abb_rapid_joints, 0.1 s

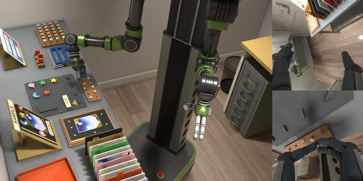R joints 63 -5 91 40 -104 94, 262 -430 40, -15 26 -95, -84 -54 -1, 1, tips 0 -9 129, 12 11 132, -12 6 130. L joints 26 -18 138 0 -110 -1, 404 373 261, 69 32 -65, -59 -28 -76, 126, tips 0 75 145, 12 -74 147, -12 -74 147. Torso joints 761. Base. Camera 1414 688 1434, -62 -40 -68, -60 80 8
T_ROB_R: MoveAbsJ [62.8,-5.0,90.9,40.2,-104.0,94.5], vmax, fine, tool0;
T_ROB_R: g_MoveTo 0.9;
T_ROB_R: Set_thumb [0.0,-9.4,128.8];
T_ROB_R: Set_index [11.5,10.9,131.5];
T_ROB_R: Set_middle [-11.5,6.4,129.7];
T_ROB_L: MoveAbsJ [25.7,-18.3,137.9,0.3,-110.1,-0.7], vmax, fine, tool0;
T_ROB_L: g_MoveTo 126.1;
T_ROB_L: Set_thumb [0.0,75.2,145.4];
T_ROB_L: Set_index [11.5,-74.1,146.5];
T_ROB_L: Set_middle [-11.5,-74.1,146.5];
Set_torso [761.2];
Set_base [0.0,0.0,0.0];

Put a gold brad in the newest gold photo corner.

T_ROB_R: MoveAbsJ [52.1,-5.6,92.0,42.1,-97.0,104.6], vmax, fine, tool0;
T_ROB_R: g_MoveTo 0.3;
T_ROB_R: Set_thumb [0.0,-6.7,127.8];
T_ROB_R: Set_index [11.5,7.2,129.3];
T_ROB_R: Set_middle [-11.5,6.5,129.6];
Set_base [0.2,0.0,0.0];
